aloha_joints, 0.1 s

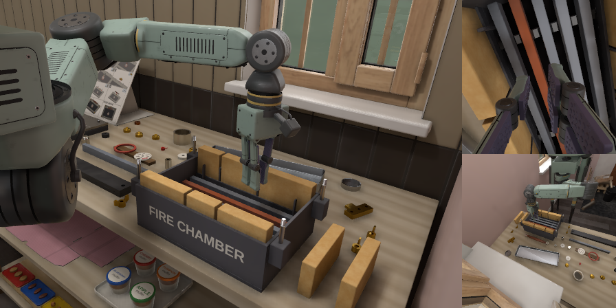R joints -48 107 79 120 69 91 35, 613 -104 137, 0 -1 -100, -95 31 0, 19. Torso joints 613. Base. Camera 57 -407 463, 76 51 -41, 57 -82 6
[-0.845, 1.869, 1.371, 2.092, 1.210, 1.582, 0.605, 0.16, 0.613, 0.000, 0.000, 0.000]

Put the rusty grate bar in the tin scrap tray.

[-0.956, 1.859, 1.395, 2.123, 1.237, 1.565, 0.454, 0.16, 0.613, 0.000, 0.000, 0.000]
